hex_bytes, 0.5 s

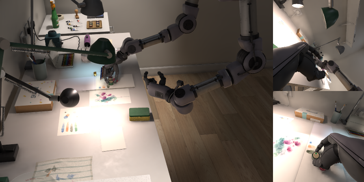R -149 846 1500, 0 94 -34, -99 4 11, 14, tips 15 26 125, 22 65 126, 5 44 74, -11 40 66, -27 37 60. L 69 692 1284, -11 -21 97, 99 -5 10, 27, tips 15 -17 124, 23 -75 126, 5 -44 75, -11 -40 66, -27 -37 60. Base. Camera 870, -1 52 85, 100 1 0

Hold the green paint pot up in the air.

85E7DC71980A7FF7E5FFF80E89A7D77EF7617CA8008017BE7FF8017C87FF8007CE7DF7D7866800800800B78800800800800800800800800800800800800800800800800800800
